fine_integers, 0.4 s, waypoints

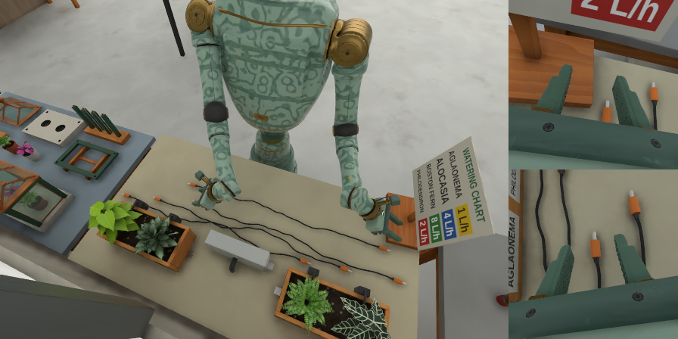R 476 -137 61, 5 -70 -71, -100 -8 0, 49. L 351 572 92, 2 85 -53, 100 0 3, 49. Base. Camera 766 260 902, -49 -24 -84, -38 92 -4
47643,-13689,6124,18435,-17029,7537,4901,35072,57203,9176,-16006,-16280,-9206,4911,0,0,0

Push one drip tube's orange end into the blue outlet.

47794,-13702,6086,18746,-16304,8126,4901,47247,59412,6599,-18998,-16112,-8880,4911,-5,-4,0
